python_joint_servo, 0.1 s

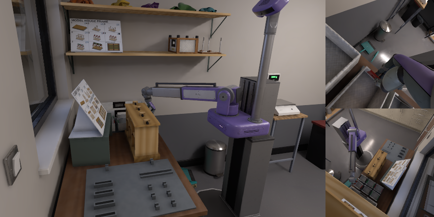R joints 54 82 272 -11 -89 123, 461 -623 75, 40 2 -92, -92 -5 -40, 0, tips 15 41 122, 23 57 122, 6 55 123, -8 31 75, -17 31 67. Torso joints 710. Base. Camera 869 1222 757, -27 -91 -31, -96 28 3
arm.servo_j([0.950, 1.430, 0.272, -0.200, -1.560, 2.154])
arm.gripper.move(0.000)
arm.move_thumb(0.015, 0.041, 0.122)
arm.move_index(0.023, 0.057, 0.122)
arm.move_middle(0.006, 0.055, 0.123)
arm.move_ring(-0.008, 0.031, 0.075)
arm.move_little(-0.017, 0.031, 0.067)
torso.move(0.710)
base.move(0.000, 0.000, 0.000)

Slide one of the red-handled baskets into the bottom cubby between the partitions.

arm.servo_j([0.950, 1.430, 0.272, -0.199, -1.560, 2.154])
arm.move_thumb(0.017, 0.058, 0.113)
arm.move_index(0.022, 0.050, 0.120)
arm.move_middle(0.005, 0.045, 0.118)
arm.move_ring(-0.008, 0.030, 0.072)
arm.move_little(-0.016, 0.030, 0.063)
